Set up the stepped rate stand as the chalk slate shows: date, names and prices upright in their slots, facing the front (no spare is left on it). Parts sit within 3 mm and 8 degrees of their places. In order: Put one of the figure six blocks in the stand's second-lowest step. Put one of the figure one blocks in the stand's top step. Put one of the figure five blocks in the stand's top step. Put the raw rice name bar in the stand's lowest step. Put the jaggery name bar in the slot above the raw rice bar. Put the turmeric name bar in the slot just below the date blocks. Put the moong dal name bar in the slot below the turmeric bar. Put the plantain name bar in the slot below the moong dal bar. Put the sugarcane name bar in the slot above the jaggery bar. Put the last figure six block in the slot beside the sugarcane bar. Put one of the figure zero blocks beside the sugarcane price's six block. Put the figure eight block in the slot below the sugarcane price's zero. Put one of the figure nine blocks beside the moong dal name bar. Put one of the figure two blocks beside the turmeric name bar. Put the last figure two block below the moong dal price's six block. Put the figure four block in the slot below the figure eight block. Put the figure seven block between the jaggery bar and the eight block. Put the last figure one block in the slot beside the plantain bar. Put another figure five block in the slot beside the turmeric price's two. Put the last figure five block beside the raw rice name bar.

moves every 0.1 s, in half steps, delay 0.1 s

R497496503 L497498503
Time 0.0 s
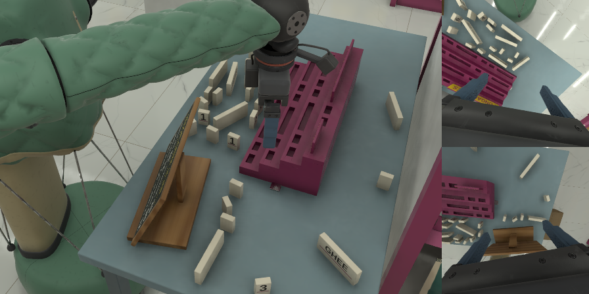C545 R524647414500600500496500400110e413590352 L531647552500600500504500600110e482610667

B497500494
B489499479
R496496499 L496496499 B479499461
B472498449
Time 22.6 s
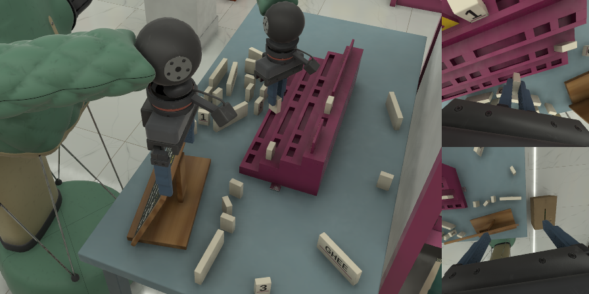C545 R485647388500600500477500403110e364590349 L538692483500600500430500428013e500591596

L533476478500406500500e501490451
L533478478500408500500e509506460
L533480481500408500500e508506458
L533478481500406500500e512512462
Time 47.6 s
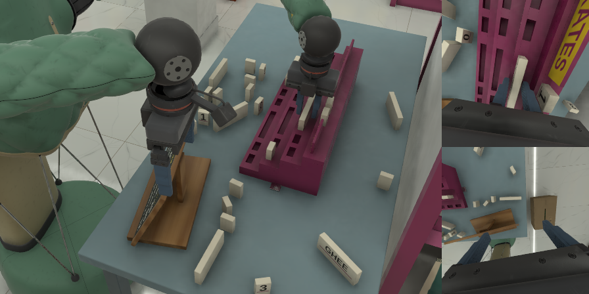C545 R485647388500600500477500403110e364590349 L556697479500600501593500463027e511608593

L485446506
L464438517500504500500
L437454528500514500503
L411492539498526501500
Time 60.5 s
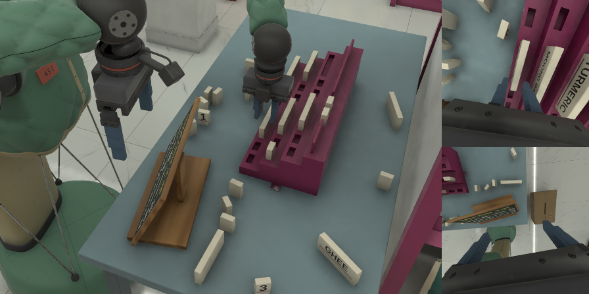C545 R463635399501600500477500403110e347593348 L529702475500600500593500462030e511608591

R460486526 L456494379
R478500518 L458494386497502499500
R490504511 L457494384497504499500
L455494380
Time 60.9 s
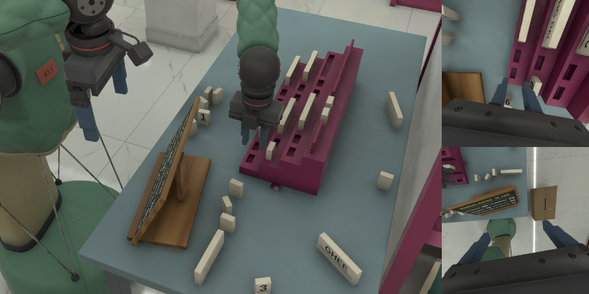C545 R456633404500600500477500403110e344594348 L520701450500600500592500461030e511608567

L454492379
L453492379500502500500
L454494380
L454494380497502499500
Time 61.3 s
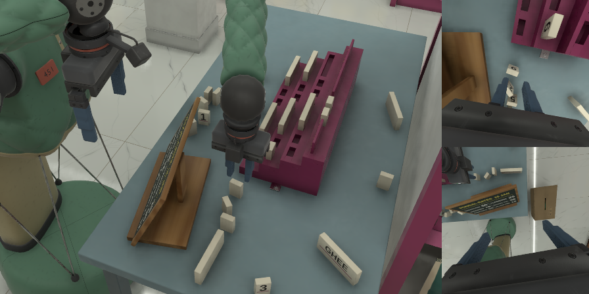C545 R456633403500600500477500403110e344594348 L511701424500600501592500460030e507610542

L455494382497502499500
L458494386
R498496504 L459496392
L465502409
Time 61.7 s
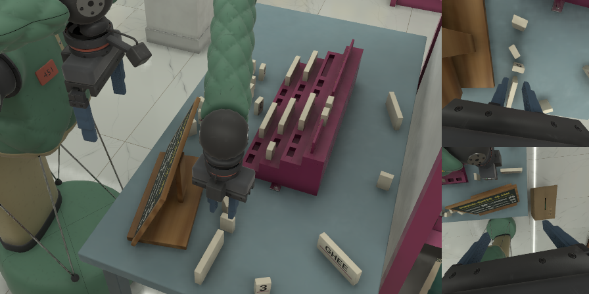C545 R456633404500600500477500403110e344593348 L502700399500600500591500459030e500614520

L478516443
L492526479
L501518502
L499506505
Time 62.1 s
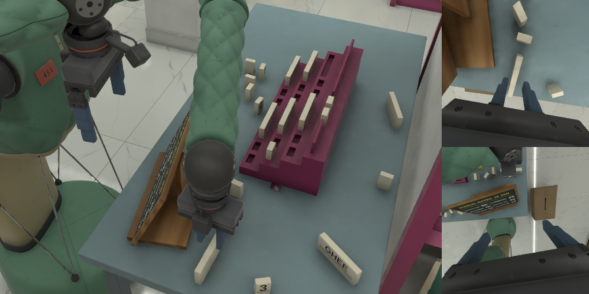C545 R456633404500600500477500403110e344593348 L498704388500600500591500459030e498618512

hold
hold
hold
hold
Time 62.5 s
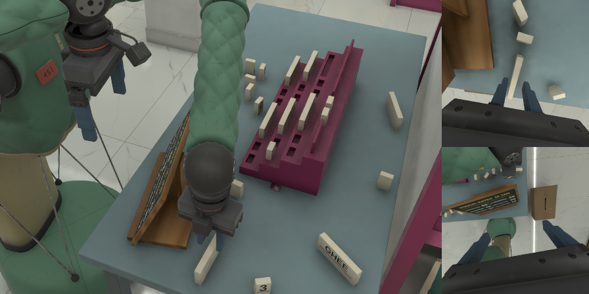C545 R456633404500600500477500403110e344593348 L498705389500600500591500459030e498618512

R499494505 L499496503
R497494507
hold
R498496504
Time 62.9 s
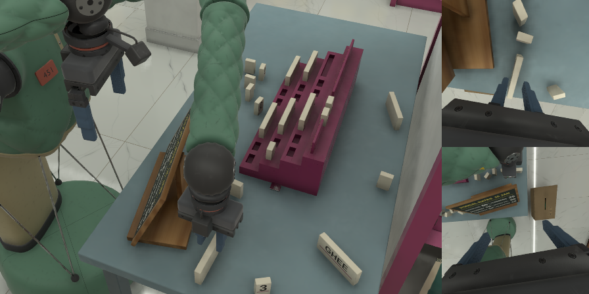C545 R456633404500600500477500403110e344593348 L498705389500600500591500459030e498618512

hold
hold
L497510502
L494522501
L494536501
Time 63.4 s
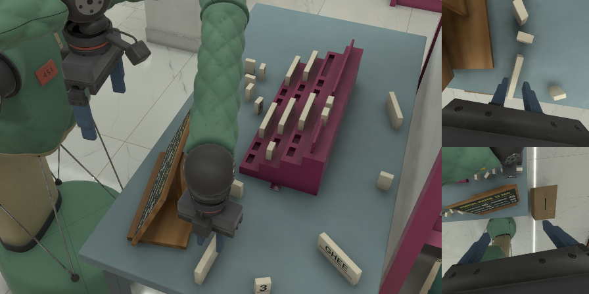C545 R456633404500600500477500403110e344593348 L498707389500600500591500459030e498619512

L497540499
L498534501
L499522503500500500470
L500510504
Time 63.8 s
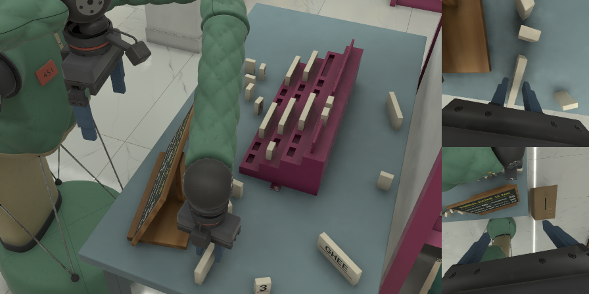C545 R456633404500600500477500403110e344593348 L498715388500600500591500459030e499623510

L499502503
hold
L498492501
L499470503
L501440506
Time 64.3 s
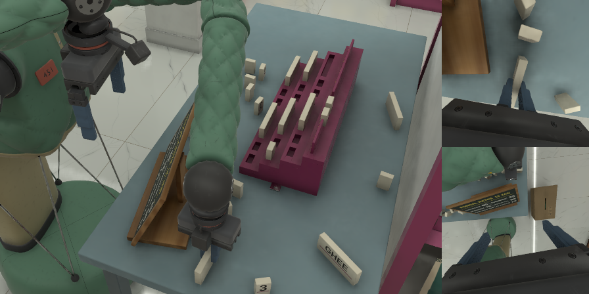C545 R456633404500600500477500403110e344593348 L498715388500600500591500459013e499622511

L512414528
L526408555
L543428584
L556456606500498500500
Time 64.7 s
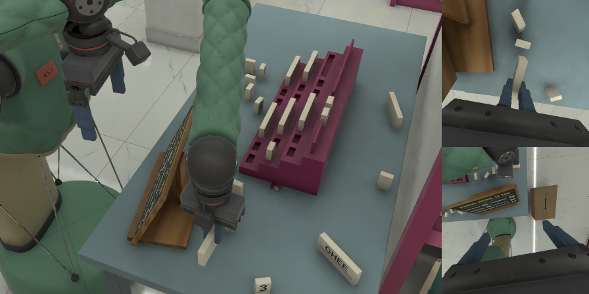C545 R455633404500600500477500403110e344593348 L501699395500600500591500459013e501613522

L560478613
L562482617
L560484616
L560482616
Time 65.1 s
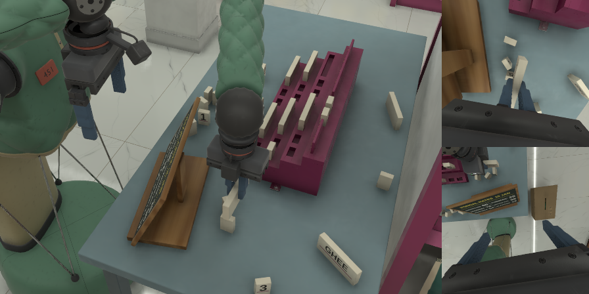C545 R456633404500600500477500403110e344593348 L514694419500600499591500460013e508609545

L560482616500498500500
L563482618
L562484616
L561484615
